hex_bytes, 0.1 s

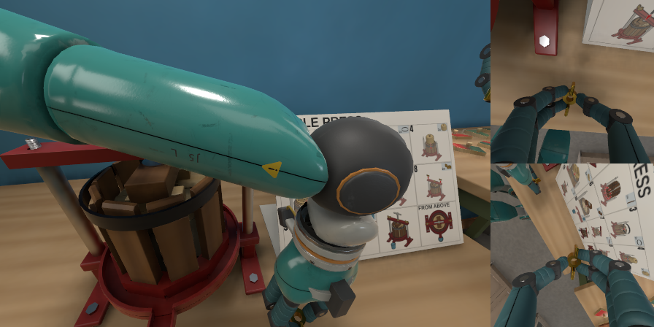R 306 19 207, 0 100 0, 21 0 98, 9, tips 0 -13 144, 12 14 146, -12 12 146. L 76 298 115, 0 100 0, 98 0 22, 9, tips 0 13 144, 12 -14 146, -12 -14 146. Base. Head 0 28. Camera 345, 0 47 88, 100 0 0

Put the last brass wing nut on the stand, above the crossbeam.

96B7EB81E8027FF77FFFF8008008008008008008008008007FA7476E47FC80377DFFF80080080080080C7FB800800800800800800800800
